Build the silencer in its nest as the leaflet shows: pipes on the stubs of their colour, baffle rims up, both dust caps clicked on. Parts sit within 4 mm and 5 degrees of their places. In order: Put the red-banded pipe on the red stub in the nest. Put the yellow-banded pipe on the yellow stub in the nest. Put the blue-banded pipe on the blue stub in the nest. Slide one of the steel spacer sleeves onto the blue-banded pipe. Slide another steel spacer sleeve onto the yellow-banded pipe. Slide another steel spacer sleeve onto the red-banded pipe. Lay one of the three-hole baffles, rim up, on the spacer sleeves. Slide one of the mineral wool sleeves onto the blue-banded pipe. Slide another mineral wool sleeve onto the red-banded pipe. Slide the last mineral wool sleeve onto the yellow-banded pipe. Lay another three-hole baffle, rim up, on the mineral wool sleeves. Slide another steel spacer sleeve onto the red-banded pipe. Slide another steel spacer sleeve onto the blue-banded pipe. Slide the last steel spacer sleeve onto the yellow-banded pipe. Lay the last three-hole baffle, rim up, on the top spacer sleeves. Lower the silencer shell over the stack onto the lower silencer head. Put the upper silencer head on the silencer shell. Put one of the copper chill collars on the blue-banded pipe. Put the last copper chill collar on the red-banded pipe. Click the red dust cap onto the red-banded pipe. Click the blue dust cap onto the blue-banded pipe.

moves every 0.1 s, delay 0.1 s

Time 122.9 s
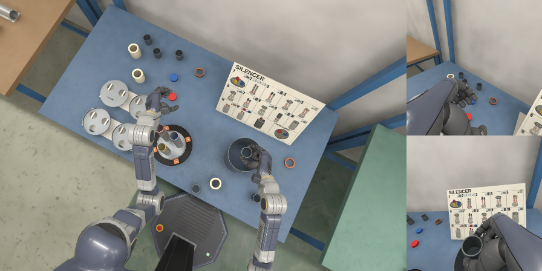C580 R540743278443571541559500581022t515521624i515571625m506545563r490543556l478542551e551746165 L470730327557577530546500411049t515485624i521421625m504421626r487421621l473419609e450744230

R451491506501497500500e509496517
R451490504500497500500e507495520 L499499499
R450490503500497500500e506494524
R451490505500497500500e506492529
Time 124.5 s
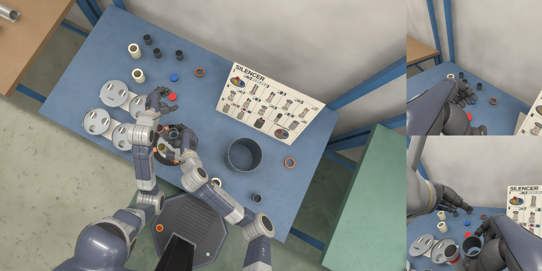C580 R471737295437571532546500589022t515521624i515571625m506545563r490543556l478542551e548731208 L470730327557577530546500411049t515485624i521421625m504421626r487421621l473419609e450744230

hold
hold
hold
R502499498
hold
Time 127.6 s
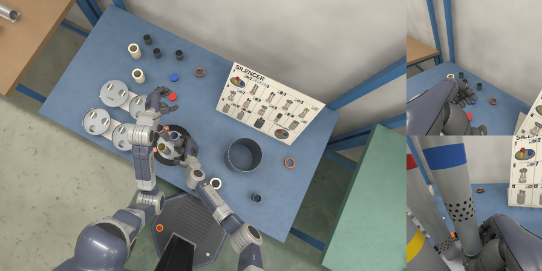C580 R471797295438572532546500589022t515521624i515571625m506545563r490543556l478542551e538739197 L470730327557577530546500411049t515485624i521421625m504421626r487421621l473419609e450744230

R501508499
hold
hold
R501499499
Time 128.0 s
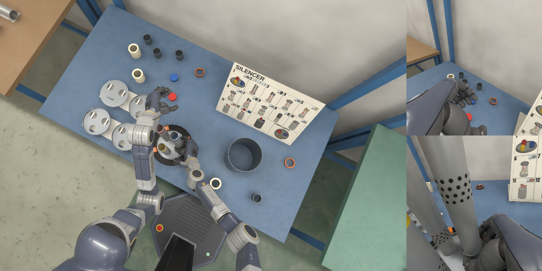C580 R471802295438572532546499589022t515521624i515571625m506545563r490543556l478542551e536739198 L470730327557577530546500411049t515485624i521421625m504421626r487421621l473419609e450744230

hold
Rt501509498i501491498
Rt499500500i500500501
Rt500499500i500502500
Rt500498500i500503500
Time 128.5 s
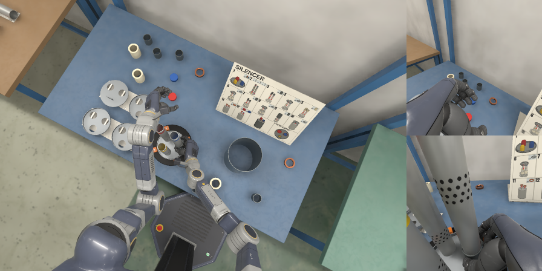C580 R471802295438572532546499589023t515520624i515572626m506545563r490543556l478542551e536739198 L470730327557577530546500411049t515485624i521421625m504421626r487421621l473419609e450744230

R500500498t500497500i500503500
Rt500493500i500507500m500499503r500499502l500499501
Rt500493500i500507500m500500506r500500504l501497503
Rm500500506r500499504l501498505
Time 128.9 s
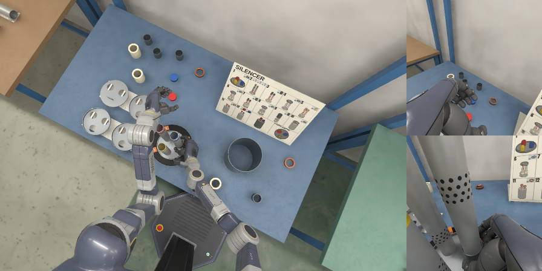C580 R471802295438572532546499589029t515516625i515576626m506544564r490543556l478541551e536739198 L470730327557577530546500411049t515485624i521421625m504421626r487421621l473419609e450744230

Rt500498500m500500506r500498506
Rm500499505r500498505l500500502
Rm500499504r500499504l500500502
hold
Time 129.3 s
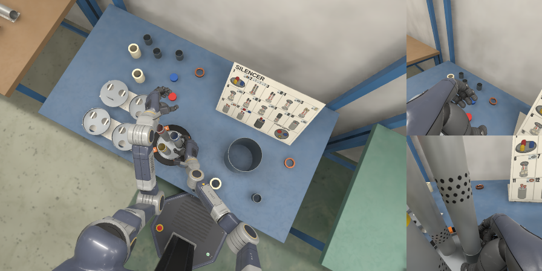C580 R471802295438572532546499589036t515511625i515581626m506544572r490541563l479539556e536739198 L470730327557577530546500411049t515485624i521421625m504421626r487421621l473419609e450744230

Rt500501500r500500502l500500502
Rm500501501
Rl500500502
R506496497t500496500i500504500m500501501
R516490492
R525482487e526507480
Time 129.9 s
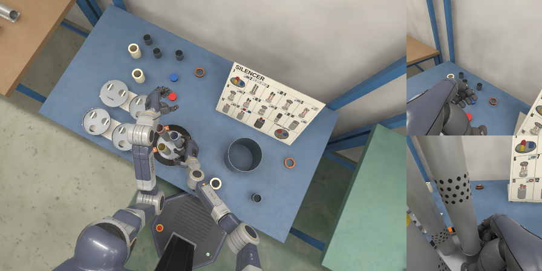C580 R472802295438572532546499589037t515511625i515582626m506544574r490540566l478539559e537739197 L470730327557577530546500411049t515485624i521421625m504421626r487421621l473419609e450744230

R528473484500500500500
R525465486m500499500
R519457489500500500500
R516452492
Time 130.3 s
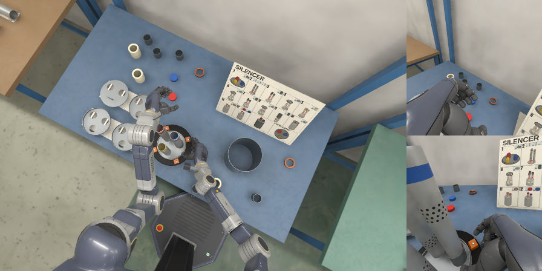C580 R483790289439572532546499589042t515508625i515585626m506544575r490540566l478539559e548743186 L470730327557577530546500411049t515485624i521421625m504421626r487421621l473419609e450744230

R516451493500501500500e513499492
R516451493500502500500
R517451493500502500500
R517453493
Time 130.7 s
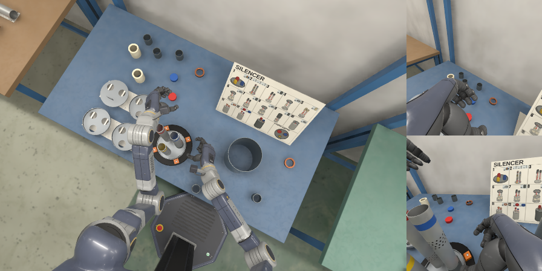C580 R490769286439572534548499588042t515508625i515585626m506543574r490540566l478539559e553743180 L470730327557577530546500411049t515485624i521421625m504421626r487421621l473419609e450744230

R516454494500501500500e512495506
R513461494500502500500e512494509
R510471495e509495508
R506482497e505497506
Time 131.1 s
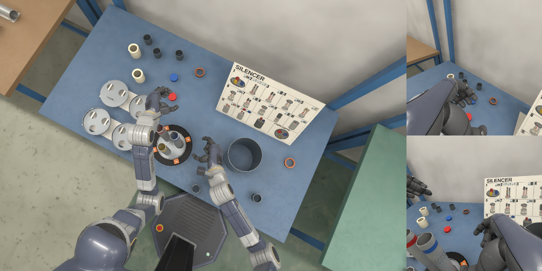C580 R497750283440572535550499587042t515508625i515585626m506543574r490540566l478539559e557742181 L470730327557577530546500411049t515485624i521421625m504421626r487421621l473419609e450744230

R502492499
hold
hold
hold
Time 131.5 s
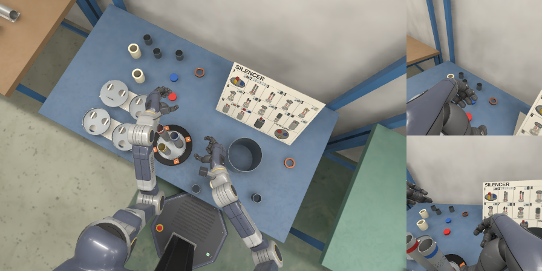C580 R499745283440572535550500586042t515508625i515585626m506543574r490540566l478539559e558741183 L470730327557577530546500411049t515485624i521421625m504421626r487421621l473419609e450744230

B497502500
B490508500
R499499498 B481518500
B472526501
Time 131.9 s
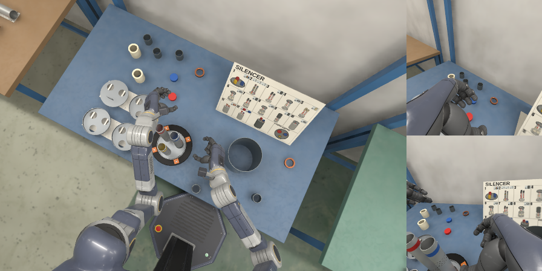C580 R497745282440572535550500586042t515508625i515585626m506543574r490540566l478539559e556741182 L468730326556577530546500411049t515485624i521421625m504421626r487421621l473419609e448744229

B464533501
B458538501
B456540501
B456540502
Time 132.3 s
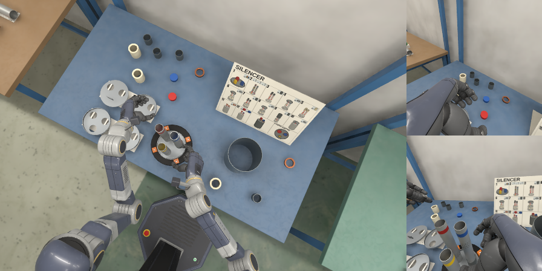C580 R473745274440572535550499587042t515508625i515585626m506543574r490540566l478539559e536741175 L444730317557577530547500412049t515485624i521421625m504421626r487421621l473419609e429745222

B458538501
B463533501
B470527501
B478520501
